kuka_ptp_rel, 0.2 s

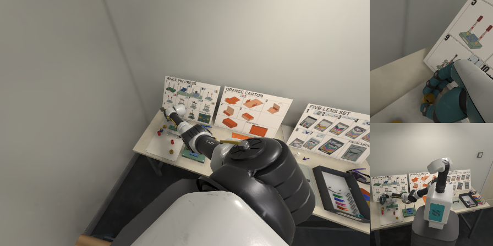R joints 37 15 37 19 -34 21, 620 -378 25, 18 30 -94, 86 -51 0, 13, tips 15 30 124, 24 58 125, 6 59 125, -9 40 59, -21 40 54. Torso joints 454. Base. Head -41 51. Camera 50 -55 763, 47 -41 -78, -66 -75 0

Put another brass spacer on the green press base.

PTP_REL {A1 -3.47, A2 0.48, A3 8.46, A4 -1.99, A5 -4.76, A6 3.88}
GRIP(0.0)
SET_ring({ring_x 0.1, ring_y 1.0, ring_z -1.8})
